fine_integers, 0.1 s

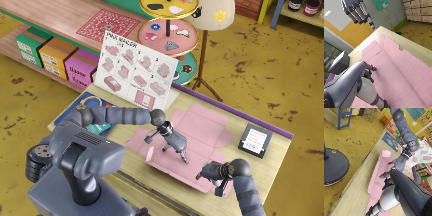R 437 -217 973, 4 -10 -99, 6 99 -10, 72, tips 15 -12 123, 15 106 124, 6 44 75, -10 40 66, -21 39 60. L 530 -2 872, 1 -1 -100, -6 100 -1, 74, tips 15 15 122, 16 -105 124, 6 -44 74, -10 -41 66, -21 -39 59. Base. Camera -199 -405 2190, 54 35 -76, 56 -83 1
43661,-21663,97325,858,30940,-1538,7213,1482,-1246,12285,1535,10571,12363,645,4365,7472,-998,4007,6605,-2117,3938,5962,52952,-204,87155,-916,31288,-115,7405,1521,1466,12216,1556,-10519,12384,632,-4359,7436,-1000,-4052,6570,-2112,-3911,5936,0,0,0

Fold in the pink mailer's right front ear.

41010,-23635,93936,628,29953,-2027,7174,1480,-1256,12327,1531,10566,12365,566,4352,7502,-1066,3996,6608,-2089,3947,5957,52883,22,85057,-916,31411,16,5937,1594,104,12602,1550,-10635,12290,628,-4366,7478,-1003,-4053,6571,-2157,-3912,5955,-1,0,2
